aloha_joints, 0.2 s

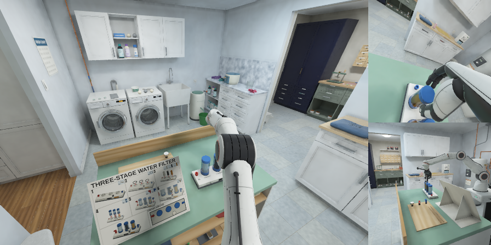R joints 15 43 66 -64 89 74, 695 -311 1019, -1 1 -100, -24 -97 -1, 63, tips 21 24 177, 34 108 178, 9 109 177, -14 58 90, -30 55 81. Torso joints 550. Base. Camera 32 137 1644, 86 -18 -48, -20 -98 0
[0.269, 0.743, 1.148, -1.122, 1.554, 1.285, 0.46, 0.021, 0.024, 0.177, 0.034, 0.108, 0.178, 0.009, 0.109, 0.177, -0.014, 0.058, 0.090, -0.030, 0.055, 0.081, 0.550, 0.000, 0.000, 0.000]

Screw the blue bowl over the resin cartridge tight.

[0.297, 0.594, 1.387, -1.027, 1.170, 1.192, 0.46, 0.021, 0.024, 0.177, 0.033, 0.109, 0.178, 0.009, 0.108, 0.177, -0.014, 0.059, 0.092, -0.030, 0.055, 0.083, 0.550, 0.000, 0.000, 0.000]
